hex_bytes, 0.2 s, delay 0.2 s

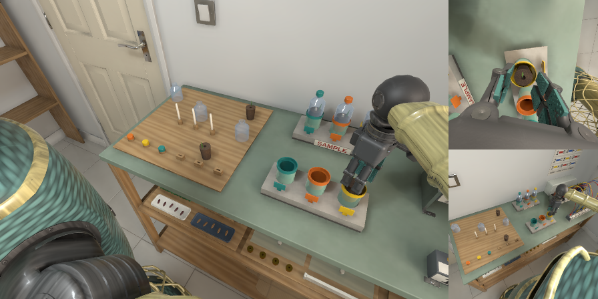R 314 502 393, 1 100 0, -79 0 -62, 45. Camera 627, -3 70 71, 100 5 0

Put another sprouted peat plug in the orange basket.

70E7E2714800800800994
